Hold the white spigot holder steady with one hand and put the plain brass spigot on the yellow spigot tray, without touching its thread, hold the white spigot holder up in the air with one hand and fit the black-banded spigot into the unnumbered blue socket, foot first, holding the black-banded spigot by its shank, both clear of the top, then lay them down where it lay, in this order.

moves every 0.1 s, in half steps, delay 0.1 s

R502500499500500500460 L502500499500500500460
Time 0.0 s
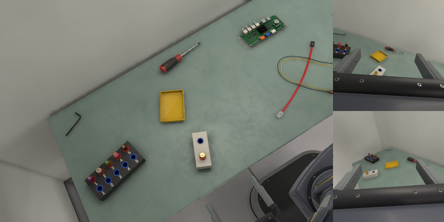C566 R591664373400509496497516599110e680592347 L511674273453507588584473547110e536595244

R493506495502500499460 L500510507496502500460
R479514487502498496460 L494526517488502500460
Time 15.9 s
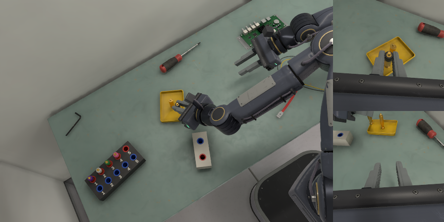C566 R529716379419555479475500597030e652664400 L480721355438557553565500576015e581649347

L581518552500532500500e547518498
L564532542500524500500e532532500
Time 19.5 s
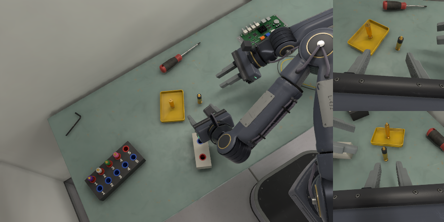C566 R508718367419555479475500597030e628660394 L495720337469561573592501539072e561653348

R463502476 L499510387499536498500e316490443
R484498488 L500508393499536498500e336480429
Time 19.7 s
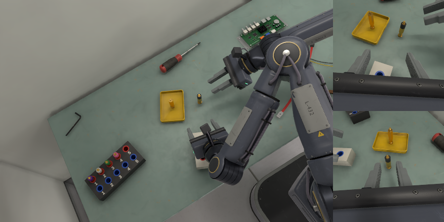C566 R504719364419556479475500597030e623660392 L495721326478562576596500527072e542652343

R497498495 L500508401497534499500e360476419
L499506427497524499500e405476433
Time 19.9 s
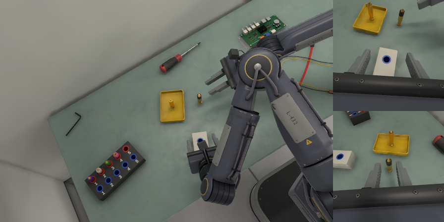C566 R503719364419556479475500597030e623659392 L494722315488562577599500516072e527650334

L501502451497516499500e442478448
L503502477e474486471
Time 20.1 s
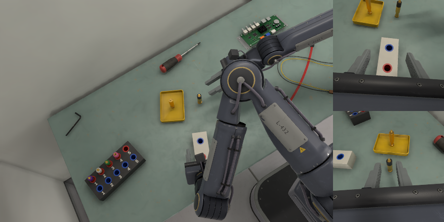C566 R503719364419555479475500597030e622659392 L494722310492563577600500510072e520647329

L502500492500504500500e492496493
hold
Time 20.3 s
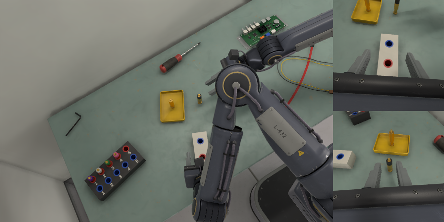C566 R503719364419555479475500597030e623659392 L494722309494563577600500508072e519646327

hold
hold
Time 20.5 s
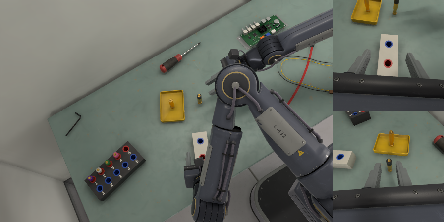C566 R503719364419555479475500597030e622659392 L494722309494563578600500508072e519647328

R502498499
hold
L503498501
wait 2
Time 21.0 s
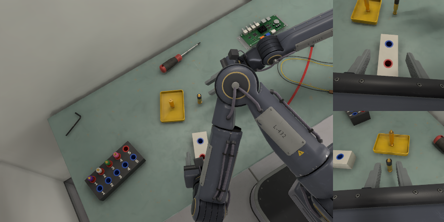C566 R503719364419555479475500597030e622659392 L494722309494563578600500508072e519647328

hold
R496510498 L504512507e501490497
R488524495 L502526515500498500500e497482490
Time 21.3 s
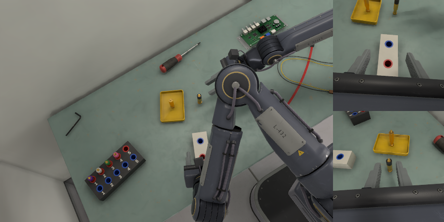C566 R503719364419555479475500597030e622660392 L494722309494563578600500508072e519646327

R479536491498498501500 L501540525e494478485
R473540490 L500548528e493492492
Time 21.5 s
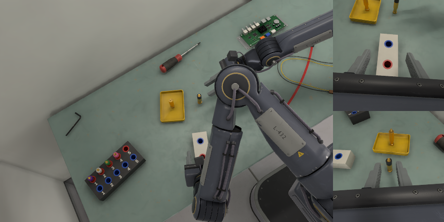C566 R501722363419555479475500597030e620665391 L494726311493563578600500509072e518644326

R473536493 L501546525
R474524492 L502540520498498501500
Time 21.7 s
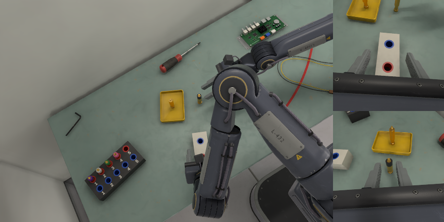C566 R498727362420555478474501597030e617670389 L494732315493563578600500509072e518645325

R480518493 L503530512
R485512495 L503522510
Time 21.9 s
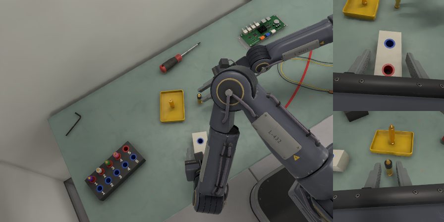C566 R495730362419555478474501597030e615673388 L494736316492563577600500510072e518647326

R494506497 L502512503
R499500498
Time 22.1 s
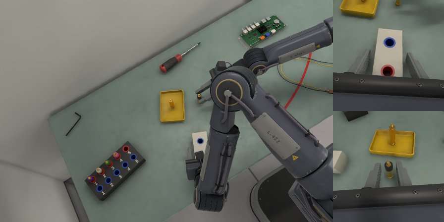C566 R493731361419555478474501597030e614674387 L494738317492563577600500510072e517648326

hold
R502498499501500502470 L503498501500500500460
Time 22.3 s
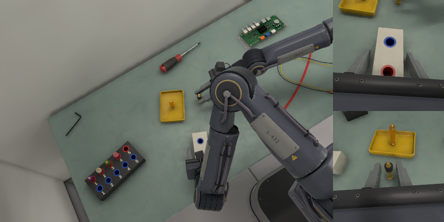C566 R493731361419555478474501597030e614674387 L494738317492563577600500510072e517648326

L503498501500500500460
L502498499500500500460
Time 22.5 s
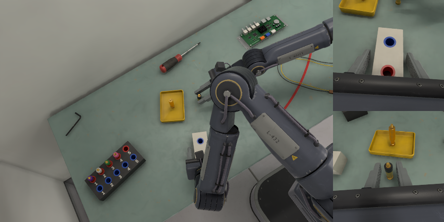C566 R493731361419555478474500597024e614674387 L494738318492563577600500510072e517648326

hold
hold
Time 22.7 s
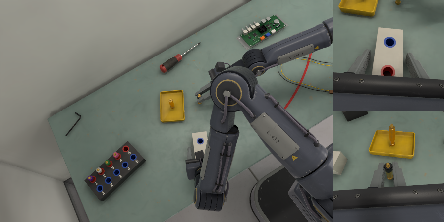C566 R493731361419555478474500597015e614674387 L494738317492563577600500510060e517648326

L503498501500500500460
L503498501500500500460
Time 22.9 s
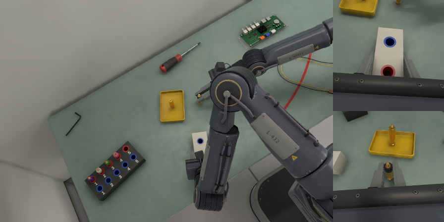C566 R493731361419555478474500597015e614674387 L494738317492563577600500510050e517648326

L503498501500500500490
L502498499500500500490
L502498499500500500490
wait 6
R504498500
R504496500
hold
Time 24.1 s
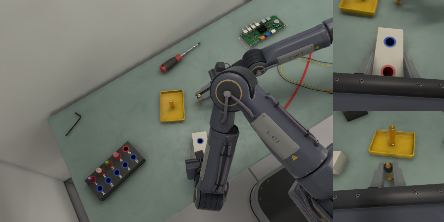C566 R493731361419555478474500597015e614674387 L494738317492563577600500510050e517648326

hold
hold
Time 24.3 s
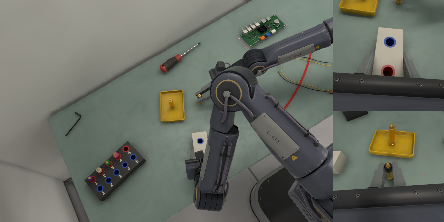C566 R493731361419555478474500597015e614674387 L494738317492563577600500510050e517648326

R503480498 L504480500
R502458496 L504460502e517470506
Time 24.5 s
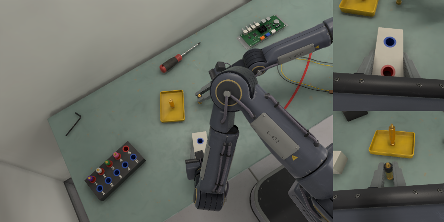C566 R493730361419555478474500597015e614673388 L494737317492563577599500510050e518647326

R505434488500498500500 L505438520501494502500e543444514
R506416478500496500500 L506426538501486502500e567424519
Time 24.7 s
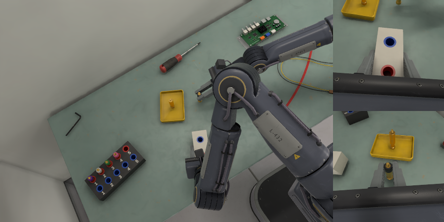C566 R493723361419555478474500597015e615668388 L494731319491563577599500512050e522642328

R505408469500494500500 L508428549500482500500e582418517
R505404460500494500500 L508434549500482500500e583428512
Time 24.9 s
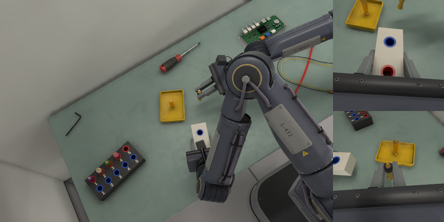C566 R494714358420555477472500596015e615662388 L495724324486563576598500518050e530633329

R505408449500492500500 L507452535501488502500
R507410440500488500500 L504466523503492501500
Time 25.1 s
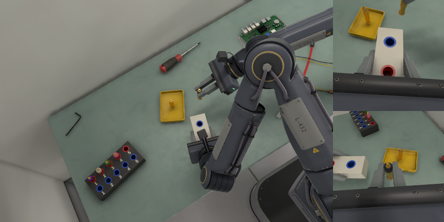C566 R494704353420555475470500595015e615655387 L495718329482563575597500523050e538627330

R508424430500486500500 L502484511
R508440422498486501500 L502494503500498500500
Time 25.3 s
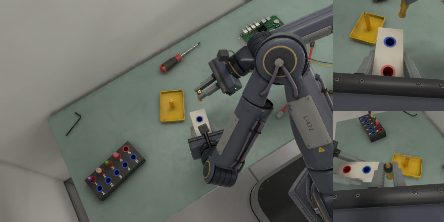C566 R495696346422555471465500594015e614651386 L495717330481563575597500525050e540625330

R502480427500488500500
R495518440500490500500
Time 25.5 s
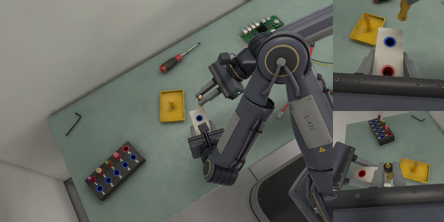C566 R495693338423555467461500592015e612649384 L495717330480563575597500525050e540624330

R489532465
R490524483
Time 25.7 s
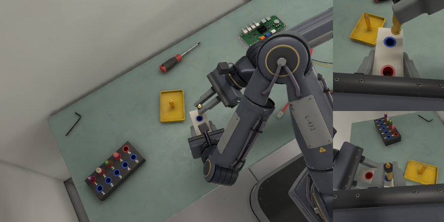C566 R493697334424555465459500591015e610651382 L495717330480563575597500525050e540625330

R494512494 L504496500
hold
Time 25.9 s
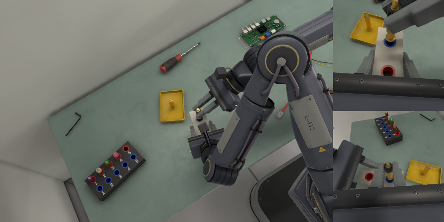C566 R492699333424555465459500591015e608652382 L495717330481563575597500525050e540624330

R503498501
hold
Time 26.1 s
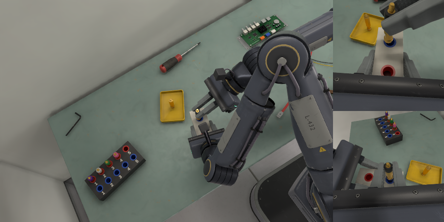C566 R492699333424555465459500591015e608652382 L495717330481563575597500525050e540624330

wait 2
R504500500
R507502500499500503500e504498502
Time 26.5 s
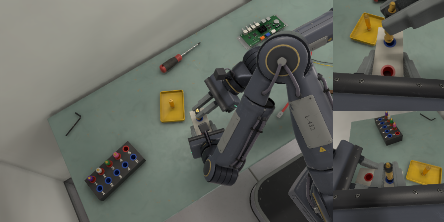C566 R492699333424555465459500591015e609652382 L495717330481563575597500525050e540624330

R507506500
R506508499
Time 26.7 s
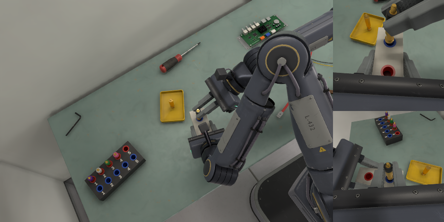C566 R493700333424554465459500591015e609652382 L495717330481563575597500525050e540624330

R505512497
R503510498
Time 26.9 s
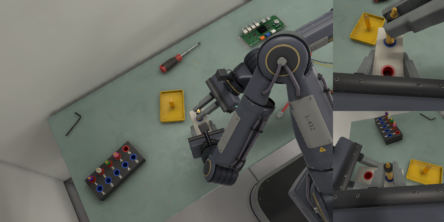C566 R493701333424554465459500591015e609652382 L495717330481563575597500525050e540624330

R502510499
R502508499
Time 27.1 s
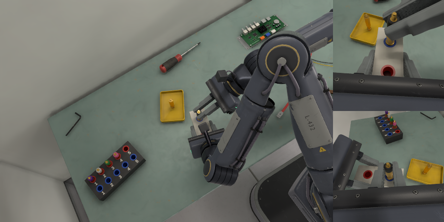C566 R493702333424554465459500591015e609653382 L495717330480563575597500525050e540624330

R502508499
R504510500
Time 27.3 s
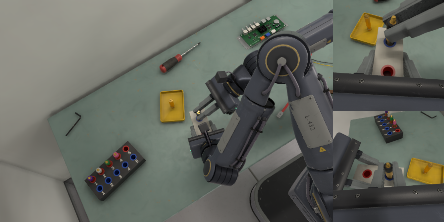C566 R493704333424554465459500591015e609653382 L495717330480563575597500525050e540624330

R504510500
R503510498
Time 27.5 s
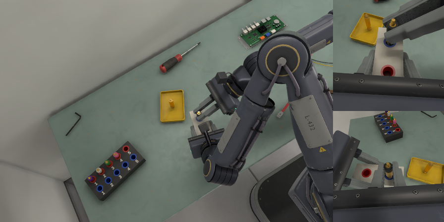C566 R493705333424554465459500591015e609654382 L495717330481563575597500525050e540624330

R502510499
R502510499
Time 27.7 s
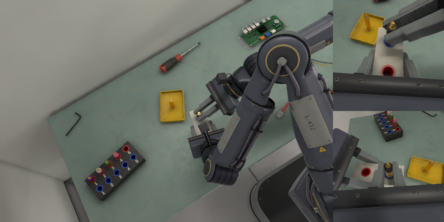C566 R493706333424554465459500591015e608655382 L495717330481563575597500525050e540624330

R502508499
R503508498
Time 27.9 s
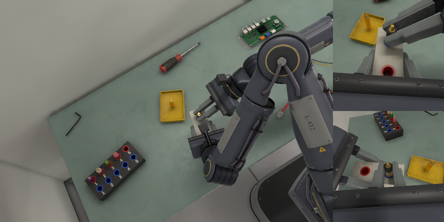C566 R493707333424554465459500591015e608655382 L495717330480563575597500525050e540624330

R503506498501500502500
hold
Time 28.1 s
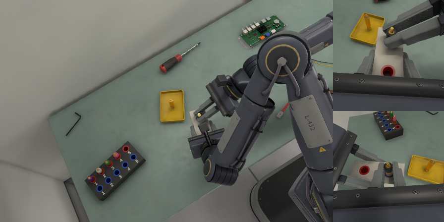C566 R493708333424554465459500591015e608656382 L495717330480563575597500525050e540624330

hold
R502500499500500500515
hold
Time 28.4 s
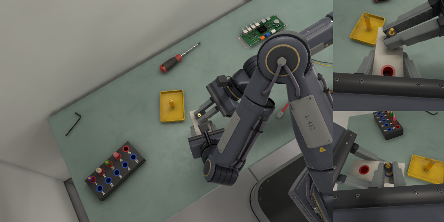C566 R493708333423554465459500591015e608655382 L495717330480563575597500525050e540624330

hold
hold
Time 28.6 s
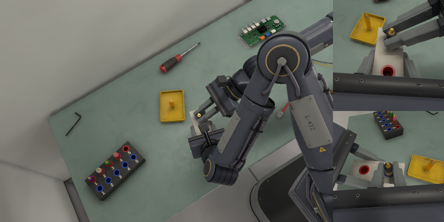C566 R493709333424554465459500591029e608656382 L496717330481563575597500525050e540624330

R504494500
R511482503
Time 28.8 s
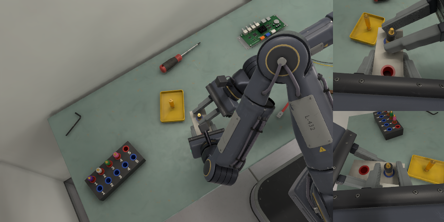C566 R493709333424554465459500591030e608656382 L496717330481563575597500525050e540624330

R521466509
R538446513
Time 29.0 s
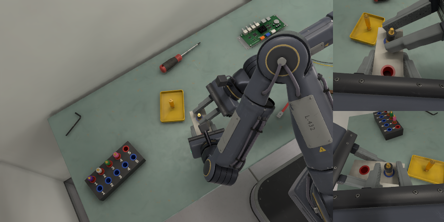C566 R494707334423554465459500591030e610653383 L495717330481563575597500525050e540624330

R553436515
R574448515
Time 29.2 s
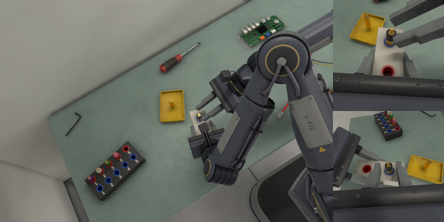C566 R498700336423554465459500591030e615648385 L495717330481563575597500525050e540624330

R591468514 L502498496
R596480514 L501508490500504500500
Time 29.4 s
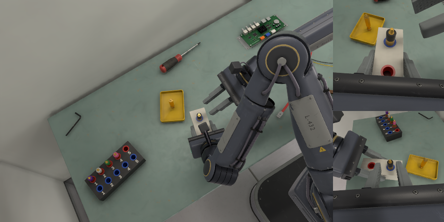C566 R506696337423554466459500591030e623642388 L495717330481563575597500525050e540625330

R588484511 L499520478500508500500
R565488508 L497538463500512500500
